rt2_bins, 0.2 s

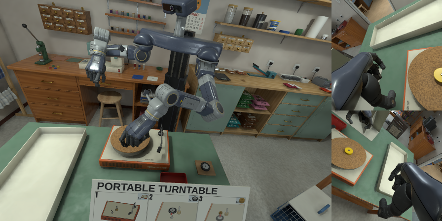R 450 -246 275, -1 0 -100, 94 35 -1, 30, tips 15 15 111, 16 77 109, 7 43 74, -10 40 65, -21 39 59. L 627 54 174, 0 0 -100, -83 56 0, 38, tips 15 -10 114, 15 -83 115, 6 -44 75, -9 -40 66, -22 -39 60. Base. Camera 1001 256 634, -80 -21 -56, -35 93 14

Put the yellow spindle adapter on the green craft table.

0 141 158 110 127 128 140 171 128 128 128 128 128 128 128 128 128 128 128 128 127 128 128 130 131 116 128 128 121 153 128 128 128 128 128 128 128 128 128 128 128 128 128 128 128 128 128 128
